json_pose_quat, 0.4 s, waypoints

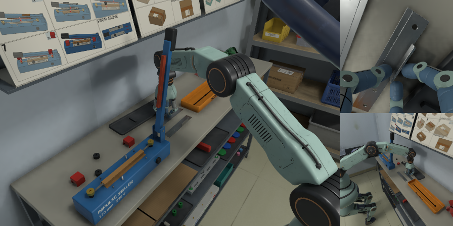R 587 -243 858, -1 0 -100, 100 -1 -1, 16, tips 0 -15 146, 14 8 146, -14 8 146. Base. Camera 51 498 1489, 47 -68 -57, -82 -58 1
{"arm": {"position": [0.587, -0.243, 0.858], "rotation": [0.004, -0.712, -0.702, 0.002], "gripper": 0.016, "thumb": [0.000, -0.015, 0.146], "index": [0.014, 0.008, 0.146], "middle": [-0.014, 0.008, 0.146]}, "base": [0.000, 0.000, 0.000]}

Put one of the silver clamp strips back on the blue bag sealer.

{"arm": {"position": [0.587, -0.243, 0.857], "rotation": [0.003, -0.708, -0.706, -0.002], "gripper": 0.002, "thumb": [0.000, -0.007, 0.147], "index": [0.008, 0.005, 0.146], "middle": [-0.008, 0.004, 0.146]}}
